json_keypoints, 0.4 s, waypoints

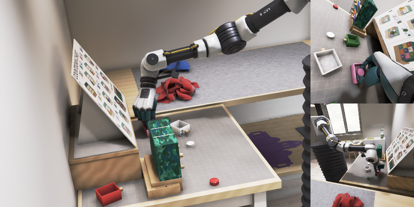R 432 -588 38, 0 0 -100, 88 48 0, 13, tips 15 26 124, 15 65 126, 6 44 69, -10 41 61, -21 40 55. Base. Camera 1372 593 772, -58 -71 -40, -73 67 -11
{"arm": {"points": [431.7, -588.3, 157.6, 417.0, -596.0, 37.6, 446.2, -580.2, 37.6], "thumb": [15.2, 26.3, 124.2], "index": [15.2, 65.1, 125.5], "middle": [6.3, 43.8, 68.7], "ring": [-9.6, 41.0, 60.5], "little": [-21.3, 40.0, 55.0]}, "base": [0.0, 0.0, 0.000]}

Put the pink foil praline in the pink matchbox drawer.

{"arm": {"points": [431.2, -588.7, 156.8, 414.3, -597.7, 36.8, 447.8, -579.5, 36.8], "thumb": [15.2, 22.9, 124.2], "index": [15.4, 68.3, 125.5], "middle": [6.2, 43.7, 68.6], "ring": [-9.6, 41.1, 60.2], "little": [-21.0, 40.0, 55.0]}, "base": [-0.1, -0.2, 0.000]}
